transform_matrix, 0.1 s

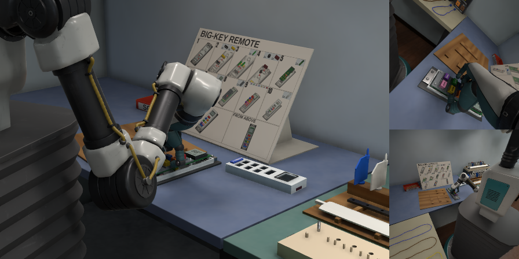R 395 -184 30, -2 2 -100, 38 93 1, 32, tips 15 15 109, 15 80 110, 6 45 64, -10 43 56, -22 41 51. Base. Camera -838 -847 582, 86 41 -32, 43 -90 -1
matrix: -0.925 0.378 -0.015 0.395 0.378 0.926 0.019 -0.184 0.021 0.012 -1.000 0.030; gripper: 0.032; thumb: 0.015 0.015 0.109; index: 0.015 0.080 0.110; middle: 0.006 0.045 0.064; ring: -0.010 0.043 0.056; little: -0.022 0.041 0.051
base: 0.000 0.000 0.000

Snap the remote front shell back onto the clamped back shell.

matrix: -0.926 0.378 -0.016 0.396 0.378 0.926 0.019 -0.184 0.022 0.012 -1.000 0.049; index: 0.015 0.080 0.109; middle: 0.006 0.044 0.070; ring: -0.010 0.041 0.061; little: -0.021 0.039 0.056
